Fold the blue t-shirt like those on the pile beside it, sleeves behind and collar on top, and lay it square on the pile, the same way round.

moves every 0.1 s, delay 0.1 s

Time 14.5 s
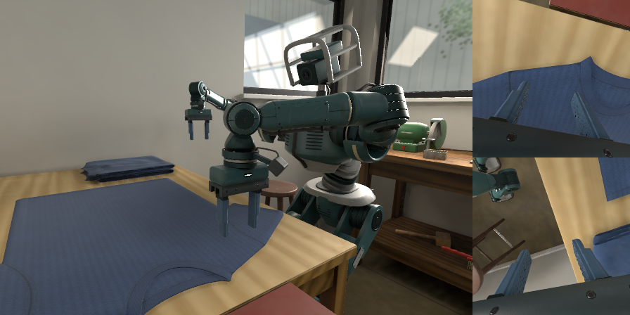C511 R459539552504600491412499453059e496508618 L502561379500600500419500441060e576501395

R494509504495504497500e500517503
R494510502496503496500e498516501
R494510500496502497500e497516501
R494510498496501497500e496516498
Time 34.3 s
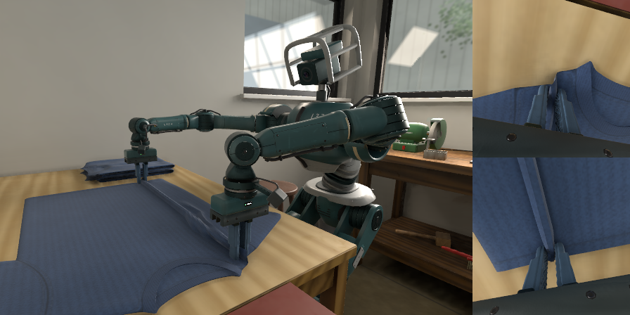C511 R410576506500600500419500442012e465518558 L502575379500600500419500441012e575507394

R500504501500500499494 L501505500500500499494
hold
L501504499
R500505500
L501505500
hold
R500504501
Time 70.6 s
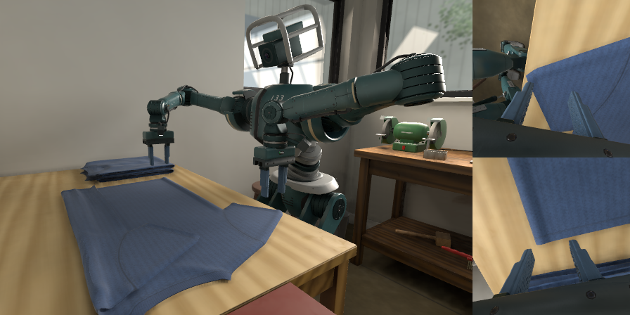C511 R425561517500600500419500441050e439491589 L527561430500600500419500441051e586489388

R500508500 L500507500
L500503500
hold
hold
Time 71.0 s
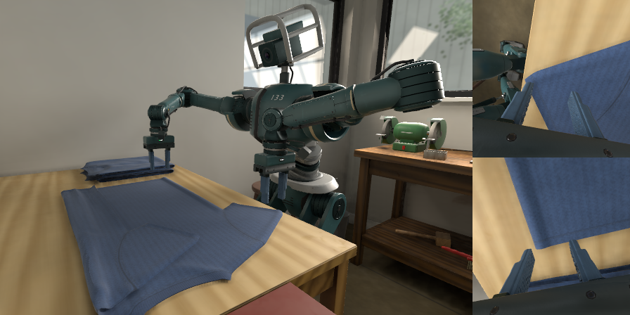C511 R425564517500600500419500441050e438491589 L527564430500600500419500441051e586491387

hold
hold
hold
R500499499500501500500
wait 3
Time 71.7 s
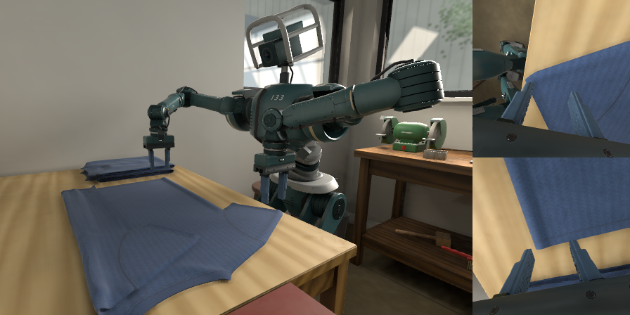C511 R425564517500600500419500442050e438491589 L527564430500600500419500441051e586491387

R499506500 L500505500
R498512500 L499511501
R498517500 L498515501500501500500
R498518499 L498517501
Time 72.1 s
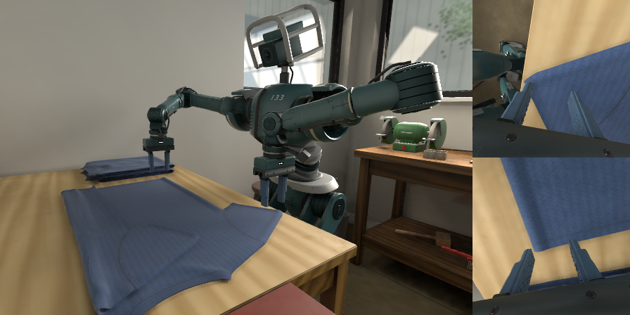C511 R424568517500600500419500442050e437492588 L526568431500600500419500442051e584492387

R499516499500499500500 L498516501e493513498
R499513499 L498513502e496512497
R499508500 L499507501500500501500
hold
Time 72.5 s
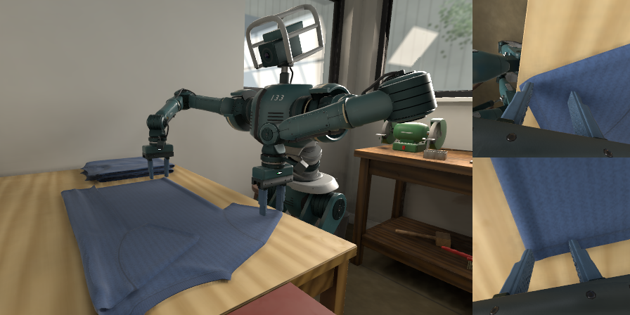C511 R424574516500600500419500441050e436494587 L526573431500600500419500442051e582496386

hold
L500500500
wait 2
L500501500
R500502500 L500502500
R500503500 L500502500
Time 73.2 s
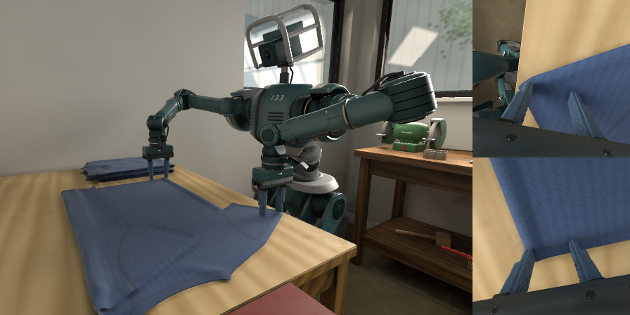C511 R424574517500600500419500441050e436494587 L526574431500600500419500442051e582496386

R500504500 L500502500
R500503500 L500503500
R500503500 L500503500
R500503500 L500503500
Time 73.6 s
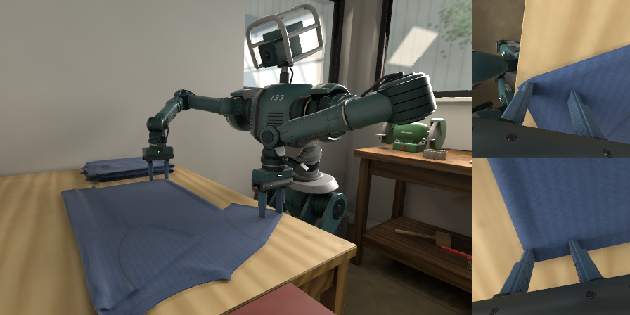C511 R424575517500600500419500441050e436495586 L526575431499600500418500442051e581496386

R500503500
R500503500 L500503500
hold
R500503500
hold
R500503500501500500496 L500502499500500500495
R499503499 L499502499
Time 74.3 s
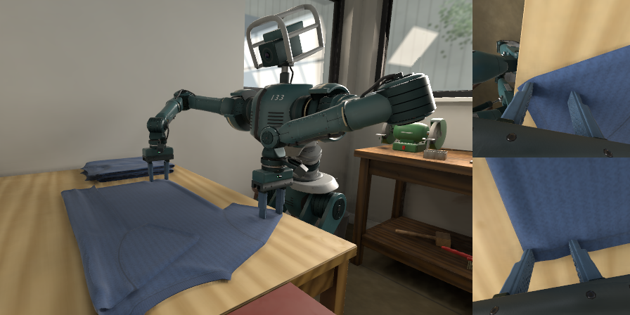C511 R424576517500600500419500441050e436495586 L526575431500600500418500442051e581497386

R498503499500500500491 L498502498499500500492
R498503499 L498502498
R499503499500500499497 L498502498500500500496
R498503499 L498502498
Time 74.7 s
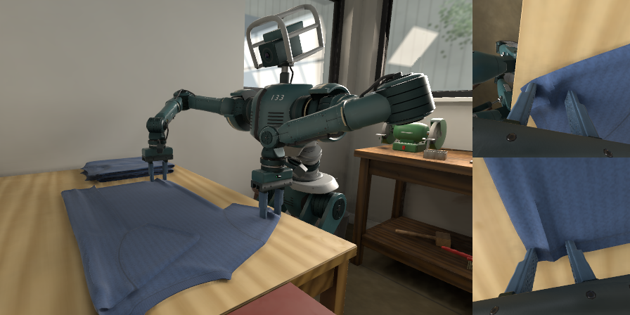C511 R423576516499600500419500441039e436495585 L525575431500600500418499442039e581497386

R498503499500500500495 L498502498500500500496
R498503499 L497502498
R498503499500500500496 L497502498500500500496
R498503498
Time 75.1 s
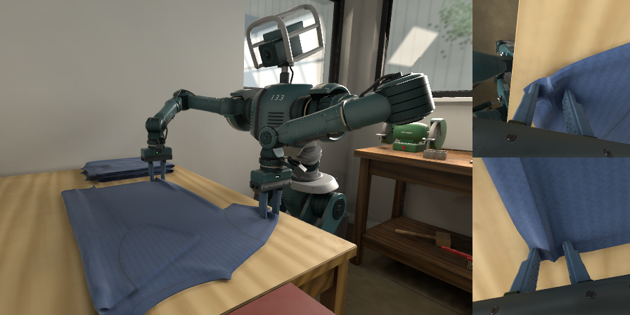C511 R423576515499600500419499441030e436495585 L524575430500600500418500442031e580496386

R498503499501500499496 L498503498500500500495
R498503499 L497503498
R498504499500500500496 L498502498500500500496
R498503499 L497502498
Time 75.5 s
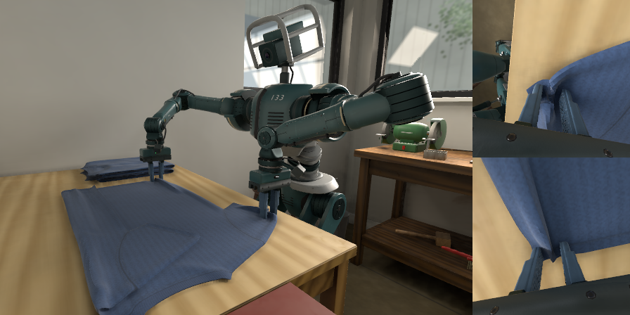C511 R422576515500600500419500441022e435495584 L523575430500600500418500442022e580496386

R498503499500500500496 L498502498499499500496
L497503498
R498503499500500499496 L498503498500500500496
R497503498 L498502498
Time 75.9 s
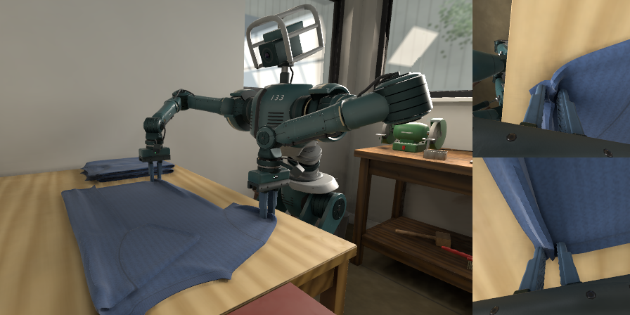C511 R421576514500600500419500441015e435495583 L522575429500600500419499442015e579496385

R497503498500500500493 L497502498500500500493
R496503498500500500493 L496502497500500500493
R497503498 L497503497
L498503498500500500495
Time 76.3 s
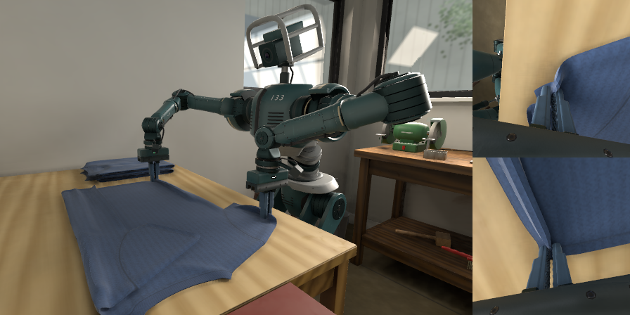C511 R420576513500600500419500441006e435495582 L521575428499600500419500442005e579496385

hold
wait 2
L499502499
hold
hold
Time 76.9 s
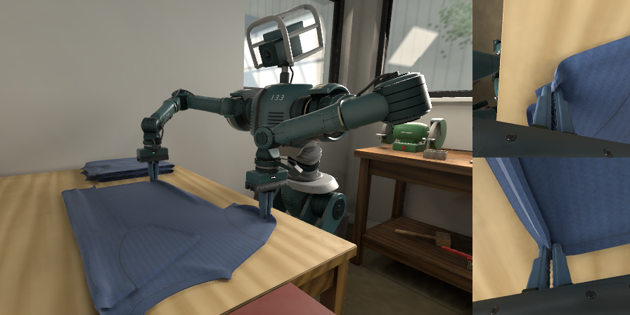C511 R420576513500600500419500441006e435495582 L521575428499600500419500442003e579496385

L500502500
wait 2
R499501500 L499497499500500499500
R499498500501500500500 L497491498
R498496500501500500495 L495486497
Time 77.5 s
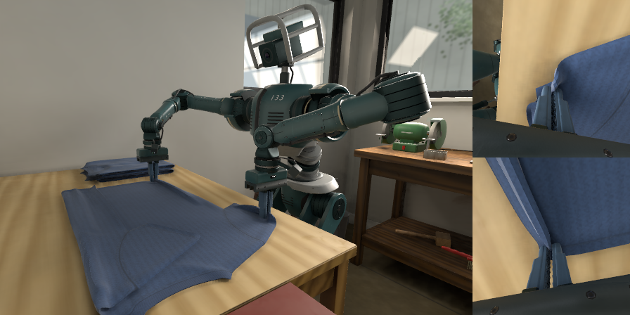C511 R419575513500600501419500441005e435495582 L520573427500600500419500442003e579496386

R498495499 L495484497
R499495499500500499500 L494484496
R499495499 L494483495
R498494499501500499500 L492482495
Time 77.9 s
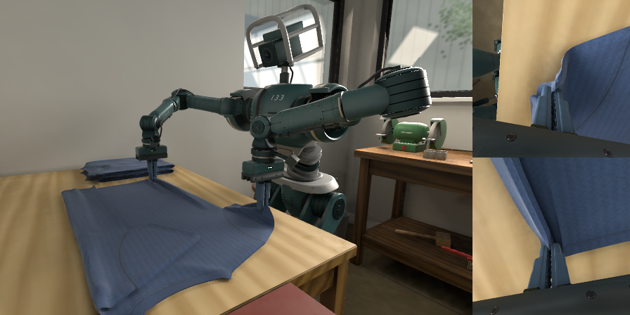C511 R419573513501600501419501441004e435494582 L518566426500600500419500442003e579493386

R498494498 L492482494
R498494498501500499500 L490481493
R497494498501500499500 L489480492500500499500
R497493498501500498500 L487480491
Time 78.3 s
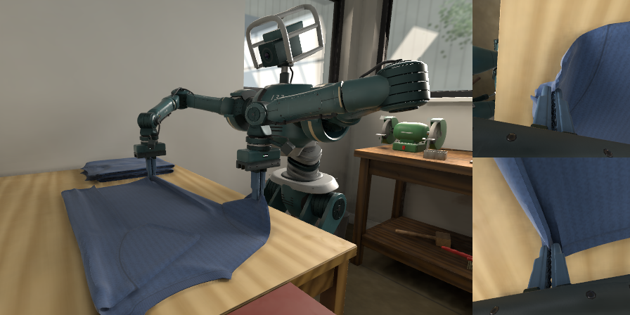C511 R418571512502600502419503442004e434493580 L514558423501600500419500442003e578490386

R497493497501500498500 L486480490e494489502
R496494497501500498500 L485481489e494489502
R496494497502500498500 L484481488e491491502
R496494497502500498500 L482483487501500499500e489492502
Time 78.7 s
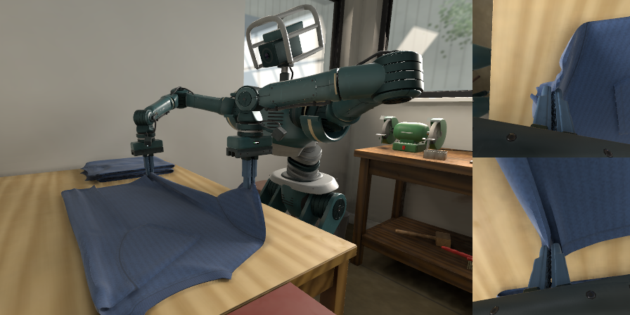C511 R416568511505600504419507442004e434492578 L508550418501600500419501442003e575486387

R496495497502500498500 L481483486
R495495497501500498500 L480485486
R495495496501500497500 L479487485
R495496496502500497500 L478489484
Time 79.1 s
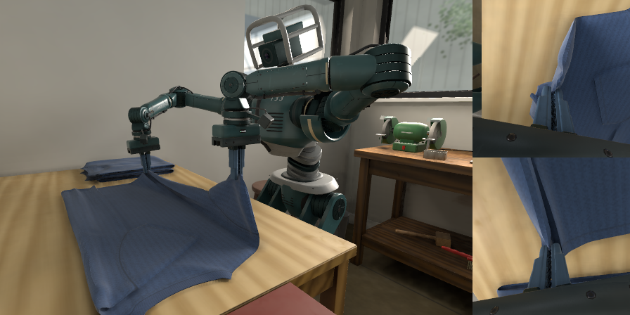C511 R414565509509599506419511442004e433492575 L499543412502600501419502442003e569483388

R495497496503500497500 L477491483
R494498496503500497500 L477494483500500499500
R494499496502500497500 L477496483
R494499496502500497500 L476499483
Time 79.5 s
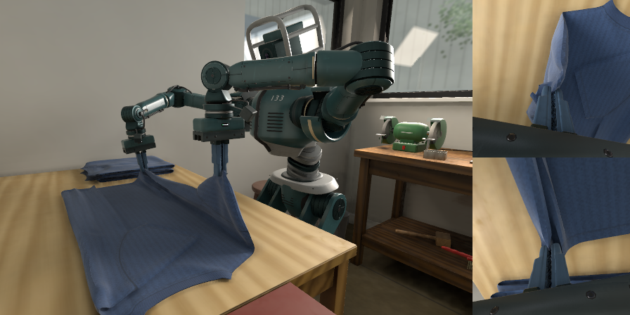C511 R412564508513599510420517442004e432491570 L489540405503600502419503442003e561482389

R495499496502500497500 L476501482500500500500e479500504
R495500496503499496500 L476503482e478500505
R495502496503500496500 L477506483500500500500e478502505
R495503496503500496500 L478509484500500499500
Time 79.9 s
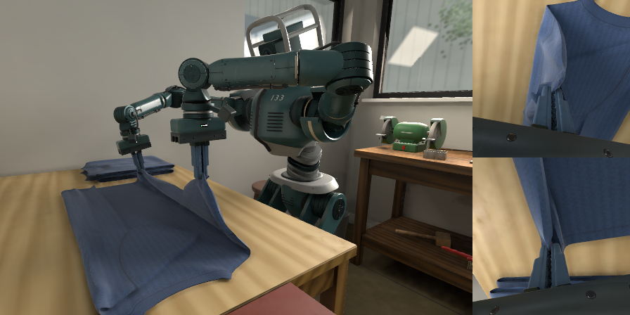C511 R410564506519597514421523443004e431492564 L479541398504600502419504442003e552483391

R495502496502500497500 L479511484
R495503497502500497500 L480513485
R495503497503500496500 L481514486500500500500
R495504497503500496500 L482515487
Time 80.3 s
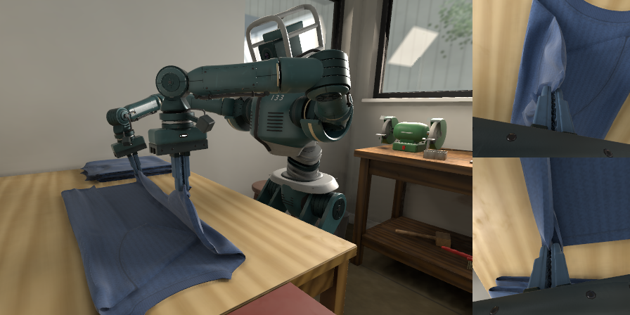C511 R407566504524596517422529444004e430494558 L470546391505600503419505442003e542487394

R496505497503500496500 L483516488500500499500
R497505498503500497500 L485517489
R497505498502500497500 L486518489
R497505498502500497500 L488518490500500500500
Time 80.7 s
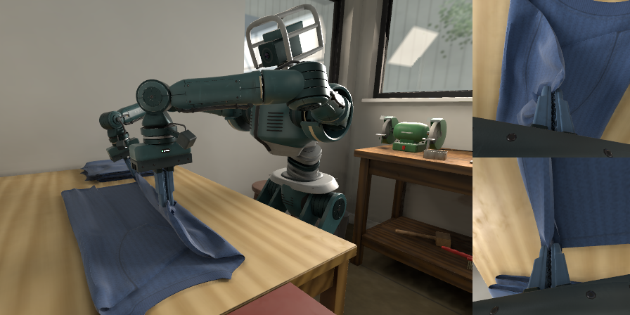C511 R406568503528594521424535445004e430496553 L463554386506600503419507442003e534492397

R497505498503500497500 L489518492
R498505498503500497500 L490518493
R498505499502500497500 L491518493500500499500
R498504499502500497500 L492517494
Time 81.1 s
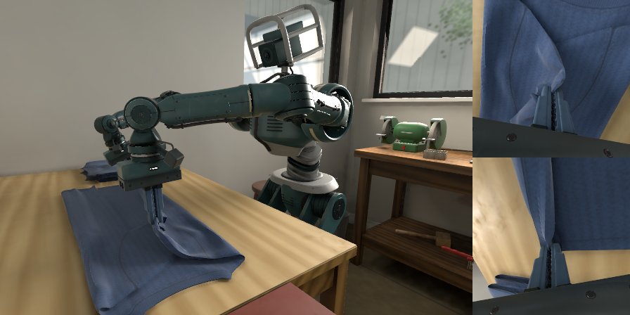C511 R405570502533591524426540447004e430499548 L459562383506600504419507442003e527498400

R498505499502500497500 L493516495
R499504499502500497500 L494515495500500500500
R499504499502500497500 L495514496
R499504499502500498500 L496513497
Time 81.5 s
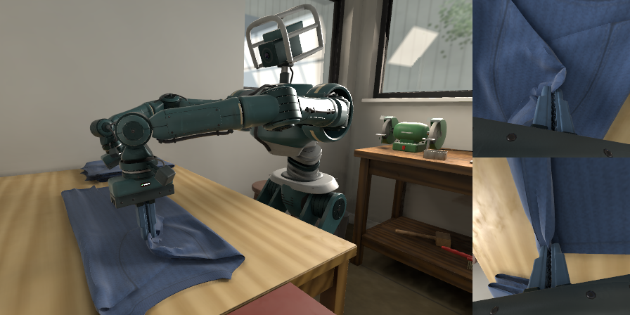C511 R404572502537589526428545448004e430502543 L456568381507600505419508442003e522503404

R499503500502500498500 L497511497500500499500
L498507499
R500501500
hold
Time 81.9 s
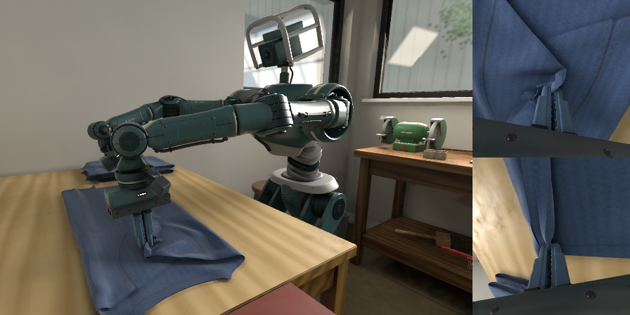C511 R404572502538588528428547449004e430503541 L455571381508600505419509442003e520506406

hold
hold
hold
L500500499
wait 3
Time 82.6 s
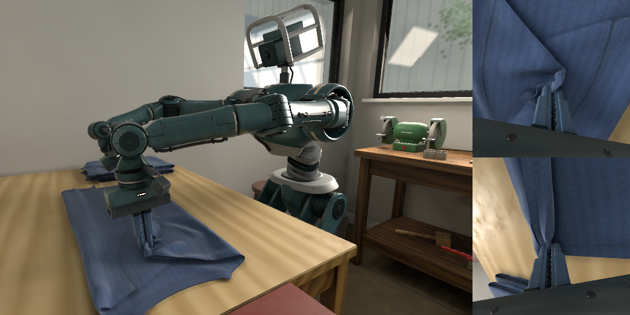C511 R404572502538588528428547449004e430503541 L455571380508600505419509442003e520506407

hold
R499500499498500501516 L499500499500500501517
R499499499497500503500 L498500499500501503500
R497499498496500505500 L497500498499501503500
R496499497496500505503 L496500497498500503506
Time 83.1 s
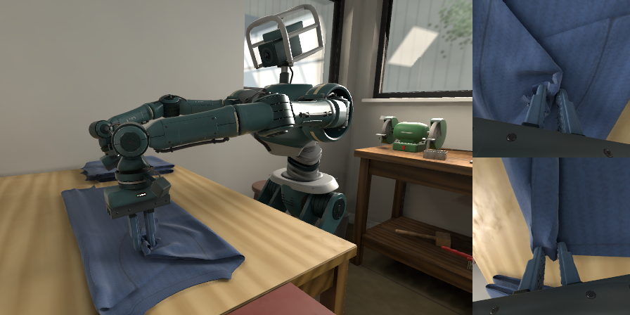C511 R403572501534591525426542447020e430502544 L454571380505600504419506442020e521506405

R494499496496500505500 L494499496497500504500
R494499495496500506503 L494498495497500504503
R493498495496500507500 L494498495497500504500
R492498494495500507505 L493498495497500504505
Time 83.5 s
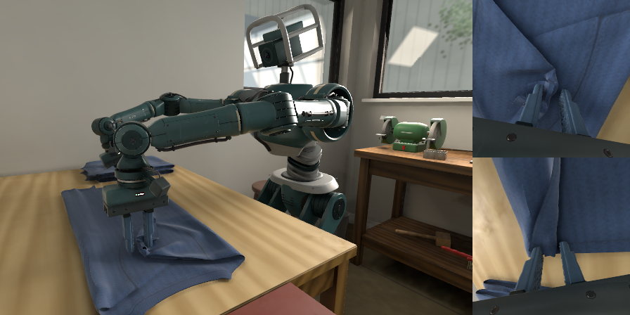C511 R401572500526595519423532445025e430500547 L452571378499600500419499442025e522505404

R490496493494500508500 L492496494497500505500
R490494493494500508505 L491494494496500506505
R490489493495500507500e501489505 L490491493496500506500
R490484492496500506510 L491487493496500505510
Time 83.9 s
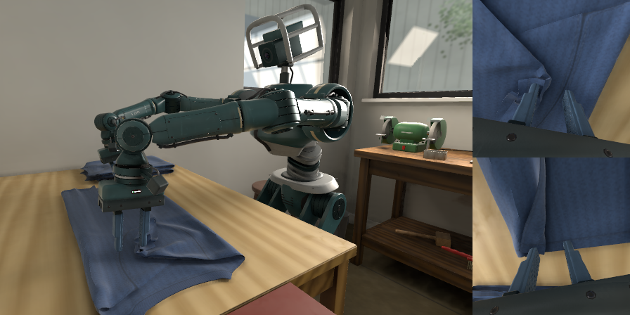C511 R396569497515598511420519442035e430496550 L448568375491599494419490442035e523503403

R491480493496500505500 L492482494496500505500
R493477495496500505506 L493477495497500504507
R495469497496500505500 L496470499
R499463496497500504500 L499462504
